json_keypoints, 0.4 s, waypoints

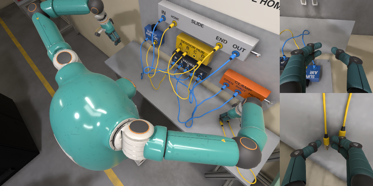R 509 -423 779, 3 11 -99, -82 57 4, 25, tips 0 -22 145, 12 20 146, -12 20 146. L 341 328 1058, 13 0 -99, 0 100 0, 25, tips 0 22 145, 12 -20 146, -12 -21 146. Base. Camera 11 -368 1675, 26 44 -86, 72 -68 -13
{"right": {"points": [505.4, -435.5, 898.2, 527.6, -435.3, 778.2, 490.7, -409.9, 779.8], "thumb": [0.0, -21.6, 145.4], "index": [11.5, 20.5, 146.4], "middle": [-11.5, 20.1, 146.3]}, "left": {"points": [325.8, 328.5, 1176.6, 341.6, 350.7, 1057.6, 341.4, 306.0, 1057.7], "thumb": [0.0, 21.6, 145.2], "index": [11.5, -19.9, 146.2], "middle": [-11.5, -20.7, 146.1]}, "base": [0.0, 0.0, 0.000]}

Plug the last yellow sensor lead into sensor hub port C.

{"right": {"points": [505.1, -435.8, 893.8, 527.5, -435.7, 773.8, 490.5, -410.3, 775.3], "thumb": [0.0, -22.2, 145.2], "index": [11.5, 20.1, 146.3], "middle": [-11.5, 19.7, 146.2]}, "left": {"points": [325.7, 328.5, 1176.7, 341.5, 350.8, 1057.7, 341.4, 305.9, 1057.8], "thumb": [0.0, 21.2, 145.2], "index": [11.5, -19.8, 146.1], "middle": [-11.5, -20.9, 146.1]}, "base": [0.0, -0.1, 0.000]}
